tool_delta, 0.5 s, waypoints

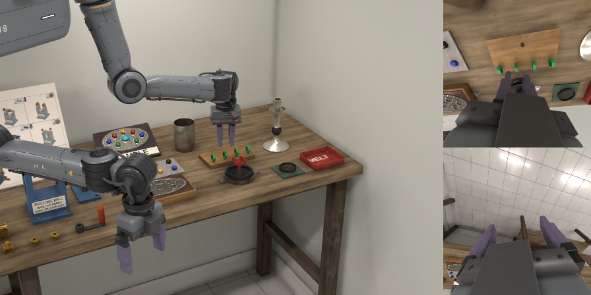R -178 844 1122, 0 100 0, -61 0 -79, 94. L 9 924 1843, 0 100 0, 99 0 14, 26. Base. Camera 1009, 0 46 89, 100 1 0

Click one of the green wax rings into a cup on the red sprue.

R500500501 L506499516501501462500 B500500500
